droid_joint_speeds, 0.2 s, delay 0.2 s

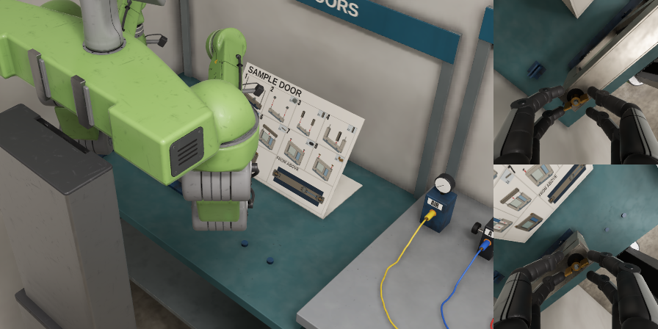R joints -42 26 53 29 128 137 -58, 490 172 1035, 1 0 -100, -66 -75 0, 33, tips 18 -25 147, 18 25 147, -18 25 147, -18 -25 146. L joints 38 16 73 16 48 -132 55, 489 522 1035, 0 0 -100, -71 -70 0, 33, tips 18 25 147, 18 -25 147, -18 -24 147, -18 25 147. Torso joints 791. Base. Camera -538 -820 2121, 57 51 -64, 67 -74 1

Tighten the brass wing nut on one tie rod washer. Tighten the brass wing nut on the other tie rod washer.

[0.01, 0.01, 0.01, -0.04, 0.02, -0.02, -2.01, 0.74, 0.000, 0.000, 0.000, 0.000, 0.000, 0.000, 0.000, 0.000, 0.000, 0.000, 0.000, 0.000, 0.00, -0.03, 0.07, -0.06, -0.04, 0.06, 1.97, 0.73, 0.000, 0.000, 0.000, 0.000, 0.000, 0.000, 0.000, 0.000, 0.000, 0.000, 0.000, 0.000, 0.000, 0.000, 0.000, 0.00]
